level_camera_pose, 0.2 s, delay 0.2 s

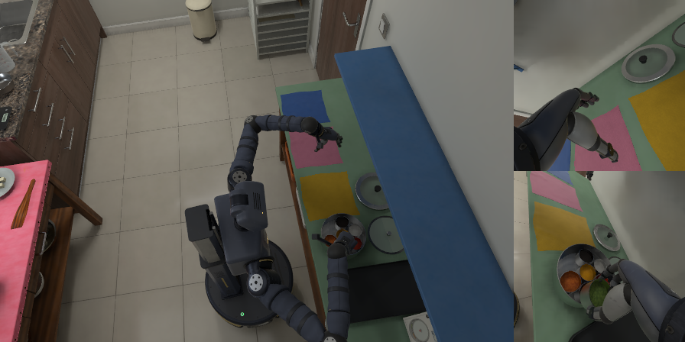R 271 1467 475, 0 100 -1, 59 1 81, 35, tips 15 13 124, 15 82 126, 6 45 63, -10 42 56, -22 42 51. L 264 1425 954, 0 100 0, -97 0 -23, 96, tips 15 12 123, 21 -106 124, 4 -106 125, -13 -107 122, -28 -104 102. Base. Camera 2378, -5 86 50, 100 6 0
R568867369500600499559501581035t500500500i500500500m500500500r500500500l500500500 L566856488500600500403500477096t500500500i500500500m500500500r500500500l500500500 B500500500

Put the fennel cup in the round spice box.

R565867386500600500559500581020t500514499i501486499r500500501 L566856489500600500403500477096
